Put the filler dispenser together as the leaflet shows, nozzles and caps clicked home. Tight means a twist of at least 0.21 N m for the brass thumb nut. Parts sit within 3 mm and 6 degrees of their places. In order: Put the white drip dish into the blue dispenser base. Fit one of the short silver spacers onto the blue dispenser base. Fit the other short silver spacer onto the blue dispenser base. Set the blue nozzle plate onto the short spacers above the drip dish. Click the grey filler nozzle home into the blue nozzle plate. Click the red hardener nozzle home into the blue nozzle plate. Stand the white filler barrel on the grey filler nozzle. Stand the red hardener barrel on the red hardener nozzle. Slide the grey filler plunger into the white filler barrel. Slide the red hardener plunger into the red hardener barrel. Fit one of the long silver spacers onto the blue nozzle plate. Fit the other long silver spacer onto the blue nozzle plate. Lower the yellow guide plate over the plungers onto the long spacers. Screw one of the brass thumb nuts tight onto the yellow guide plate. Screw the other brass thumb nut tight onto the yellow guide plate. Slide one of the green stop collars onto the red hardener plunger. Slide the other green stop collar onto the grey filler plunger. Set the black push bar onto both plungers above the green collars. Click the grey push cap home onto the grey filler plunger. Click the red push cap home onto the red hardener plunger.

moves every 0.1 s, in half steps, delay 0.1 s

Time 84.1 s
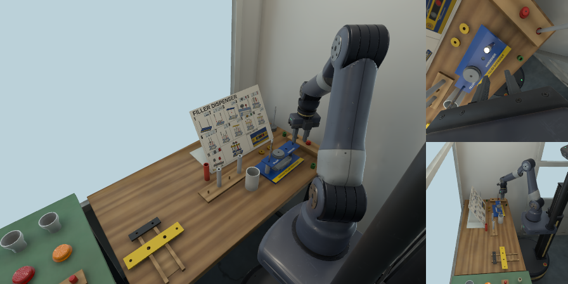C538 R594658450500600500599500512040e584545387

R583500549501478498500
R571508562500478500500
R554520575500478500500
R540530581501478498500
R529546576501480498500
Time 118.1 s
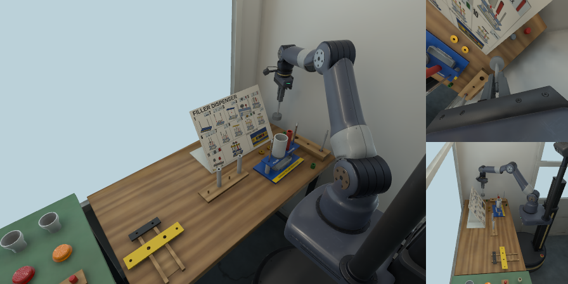C538 R581639510500600502483498599009e593559426

R503428418
R497434416
R492440410
R488448405
R484460404
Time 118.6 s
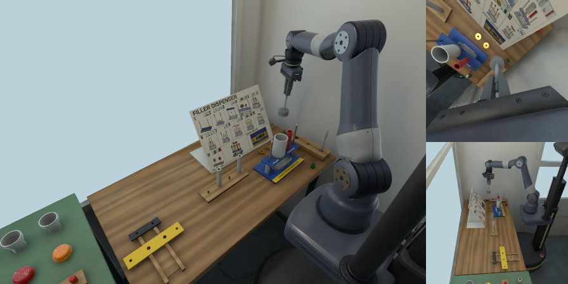C538 R581623490500600502483498599009e595546408

R476472401
R472486400
R467496399
R465504402
R466510408
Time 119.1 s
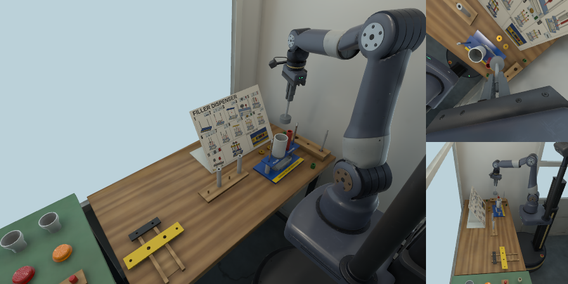C538 R575617462500600502483498599009e597537383

R473520428
R484524451
R492516477
hold
hold
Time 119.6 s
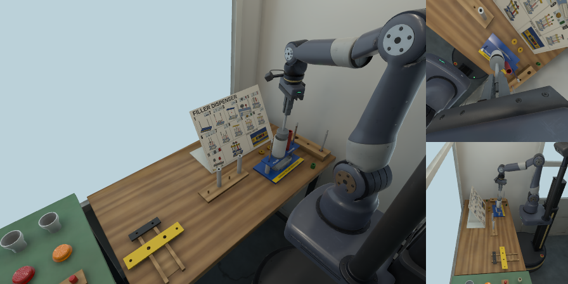C538 R569622446500600502483498599009e599535372

R502500501
R502502501500500500490
R500508503
R499518504497500500500
R500526503
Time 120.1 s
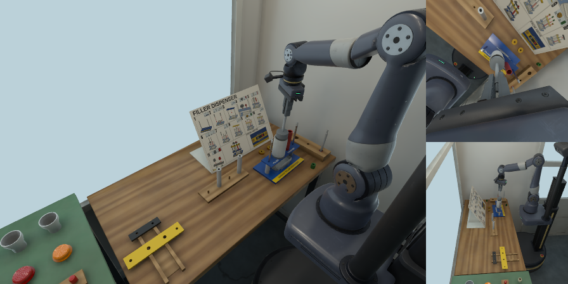C538 R568623446500600501483499599009e599535373

R502532501
R503544500
R501560498
R500564500
R500558500
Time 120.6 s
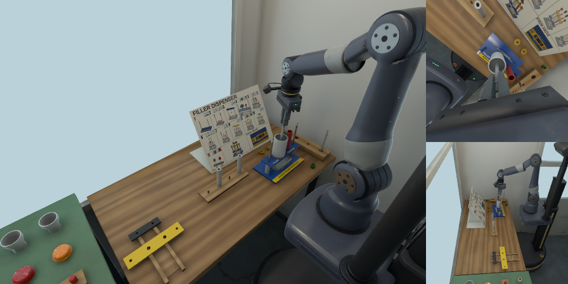C538 R568638446500600500483500599009e596536380

R501544498
R501528498
hold
R502502501
hold
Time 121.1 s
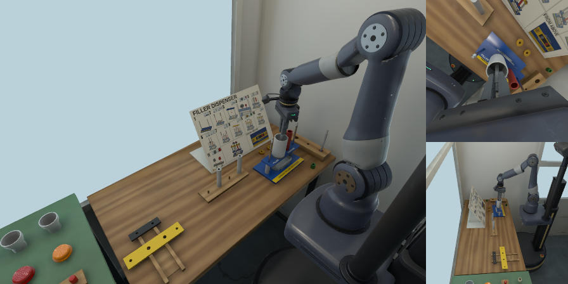C538 R568645446500600500483500599009e595537383

hold
R500500500500500500515
hold
hold
hold
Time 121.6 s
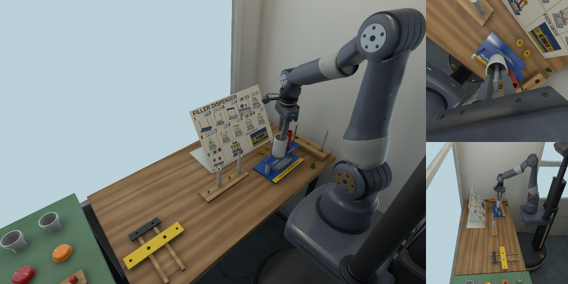C538 R568645447500600500483500599024e595537384

R501494498
R503470500
R503442502
R512426504
R527426507500502500508
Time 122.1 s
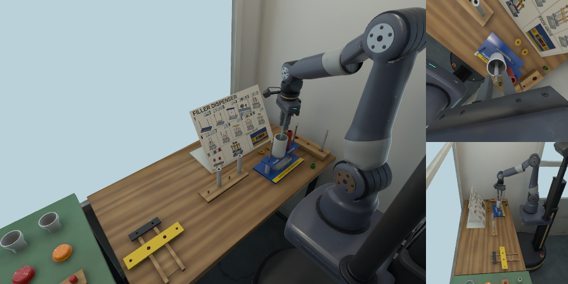C538 R569634447500600500483500599024e597536378

R554464518
R578506525
R590530529
R590534529501498498500
R591536528
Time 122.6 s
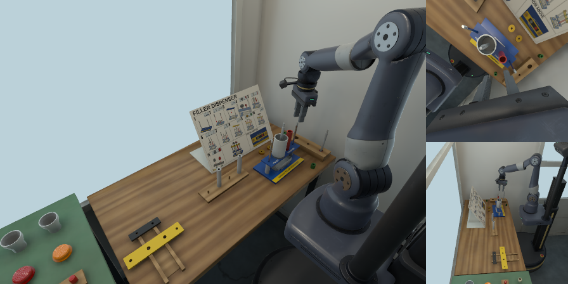C538 R589634453500600500483500599032e600536380

R589536528501500498500
R590536529
R590536529
R589536528
R587534527
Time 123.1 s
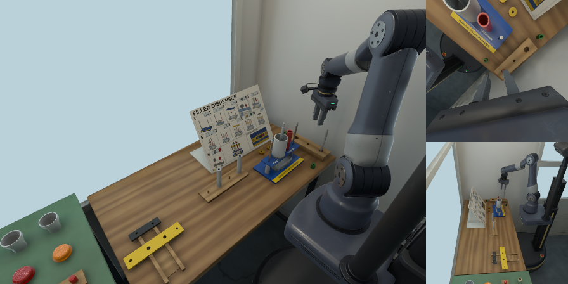C538 R611643461500600500483500599032e604538389

R575528523
R559522518
R532512511
R510504503
hold
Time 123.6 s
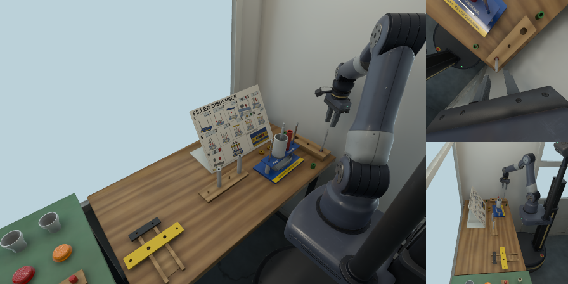C538 R626649466500600500483500599032e610542399

hold
hold
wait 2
R497500500
hold
R500500500
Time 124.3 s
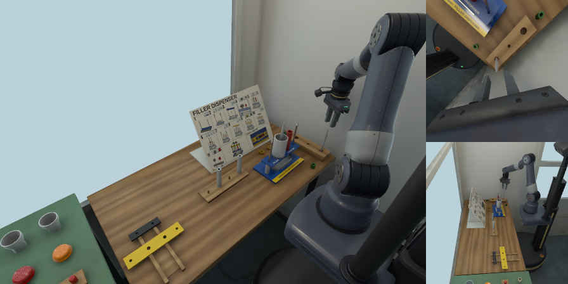C538 R626649466501600501483500599032e610542399

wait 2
R500526497
R500554497
R500568500
R500566500
R500556497
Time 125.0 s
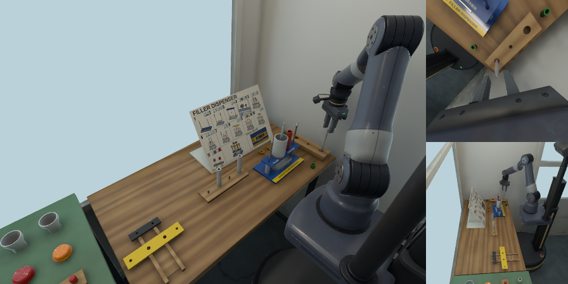C538 R626658466501600500483500599032e611544404

R500540500
R500524500
hold
hold
R500498497502500501468
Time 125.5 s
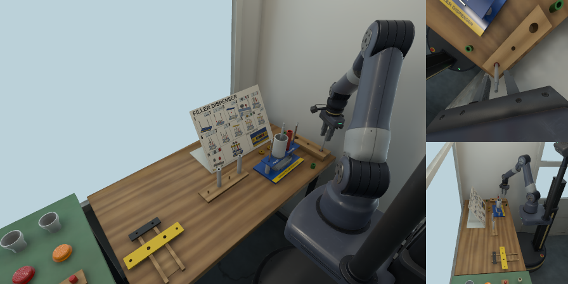C538 R626668466501600501483500599032e613547410

hold
hold
hold
hold
hold
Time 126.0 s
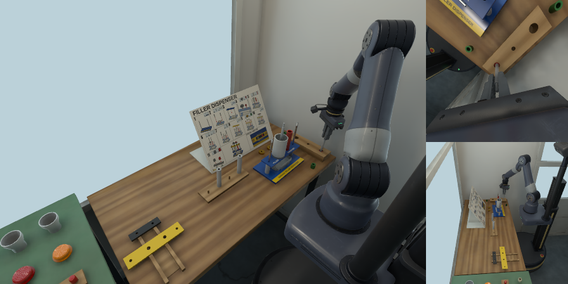C538 R626668466500600501483499599008e613547410

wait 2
R500474500500500500506
R498444499
R493420492
R486408482500500500506
R470410466
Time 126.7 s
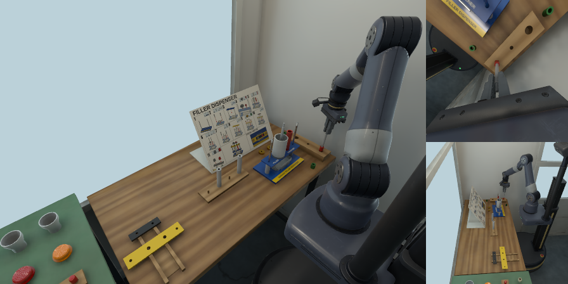C538 R625655465500600501483499599009e610542399

R455422450
R442438437
R431448432
R422452440
R419450455
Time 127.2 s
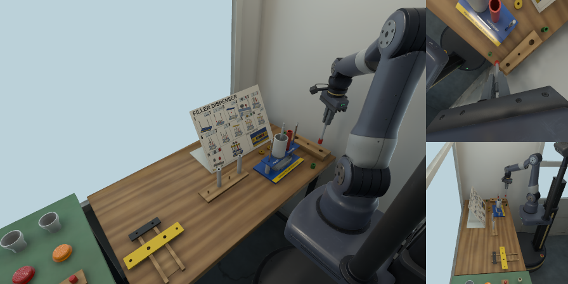C538 R611636449501600502483498599009e603535374

R413446483
R411444509
R417450538
R424460553
R442484549
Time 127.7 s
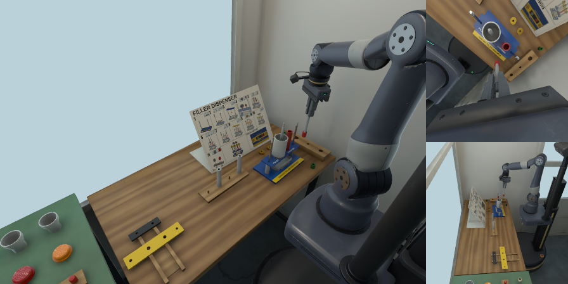C538 R590623448501600502483499599009e602535370

R457502538
R477506521
hold
hold
R501500498
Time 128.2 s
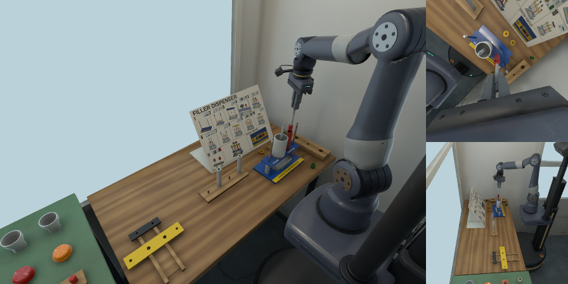C538 R580622456500600501484499599009e599536379

hold
hold
R503500500
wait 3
R500510500499500502490
R500520500
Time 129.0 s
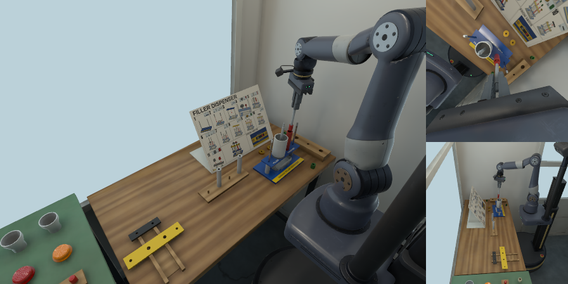C538 R580622456500600501484499599009e599536379

R500526500498500499500
R501532498
R501546498500500500500
R502560501
R500564500
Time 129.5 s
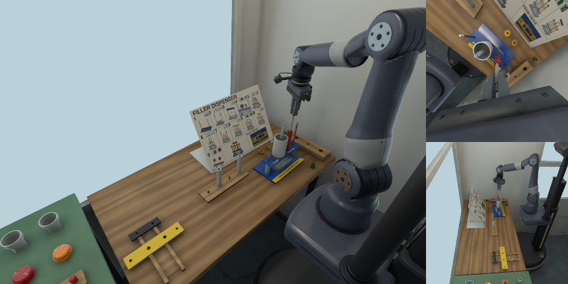C538 R580631456500600500484500599008e598537382

R501560498
R501544498
R501528498
R500514500
hold
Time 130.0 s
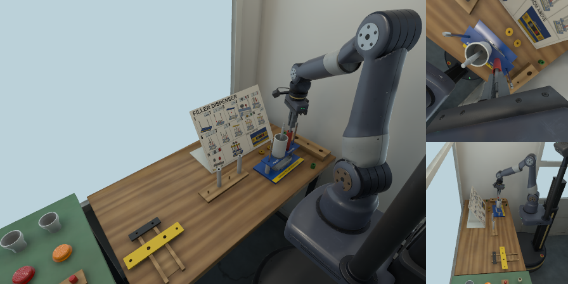C538 R580645457500600500484500599008e597538389

hold
hold
R500502500500500500515
hold
hold
hold
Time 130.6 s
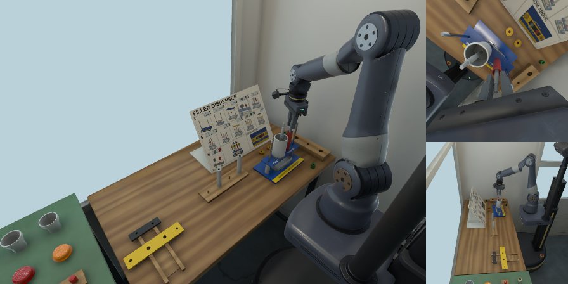C538 R580645457500600500484500599023e596538390

R501482498
R502454501
R498430499
R494416498500496503500
R473424493499492504518
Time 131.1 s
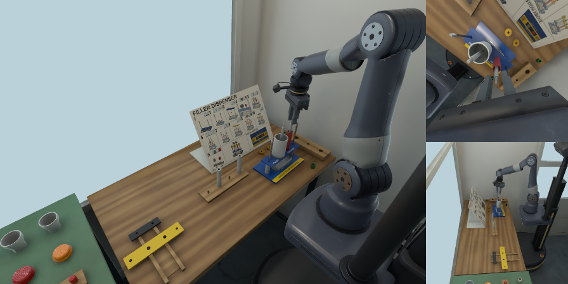C538 R580636457500600500484500599023e598537385

R445446484497488508500
R422478475497484510500
R413510473497484510500
R410528471497484510500
R411536472497484510500
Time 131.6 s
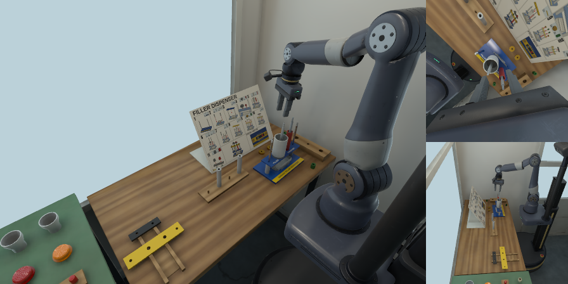C538 R564626452493600498472500596041e597536380

R413540470497484510500
R414544472496486509500
R419550475496486509500
R425558477497484510500
R435568477496484509500
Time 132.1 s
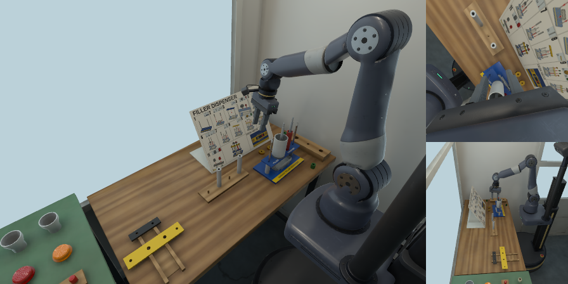C538 R538639443485599493457500590041e587539388

R445578480496484509500
R461578486496486509500
R479568492496488509500
R492548497498492506500
R498522499
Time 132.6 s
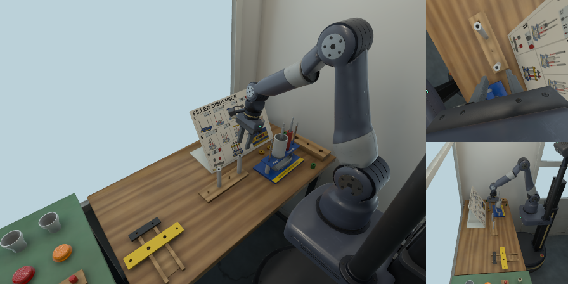C538 R527658439479597486445500584041e577545399

R501504498
hold
hold
hold
R495528496
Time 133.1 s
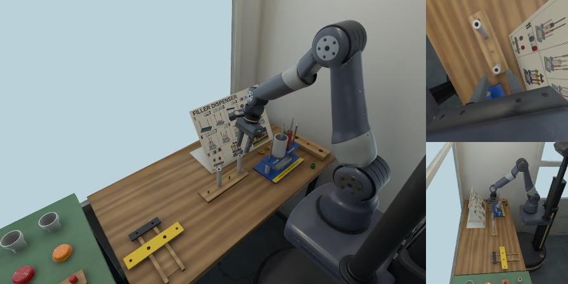C538 R527660439478597487445499583041e577545399

R489556492
R488560489
R492548491
R496526495
R500508497
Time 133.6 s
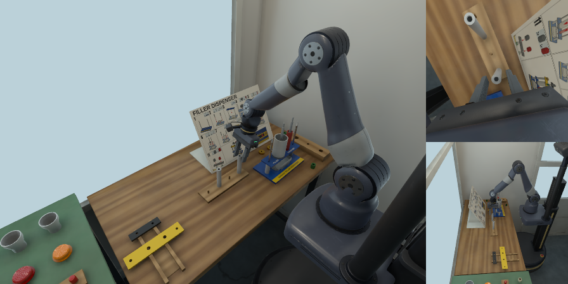C538 R524672437478597486445499583041e571550404

hold
R502498501500500500460
R502498501500500500460
R501498498500500500462
R501500498
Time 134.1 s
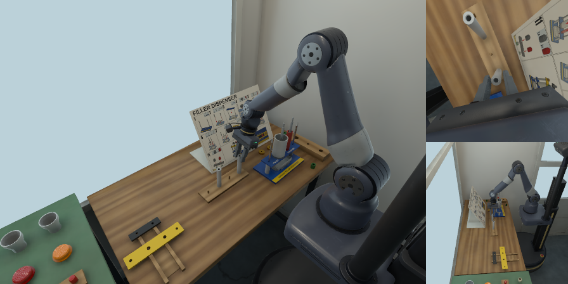C538 R524673437478597487445499583024e570550405

hold
hold
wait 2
R502472501500500500506
R502444501
R509416502
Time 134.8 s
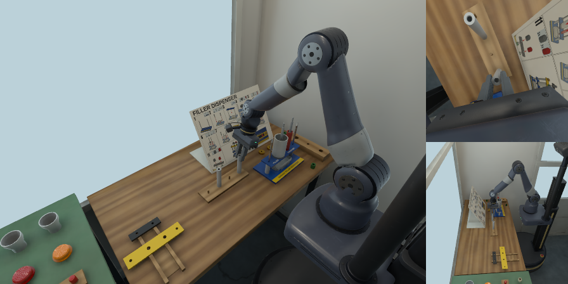C538 R524671438478597486445499583019e571550404

R516400505
R527394510500500500506
R541402515
R553408522
R563416526
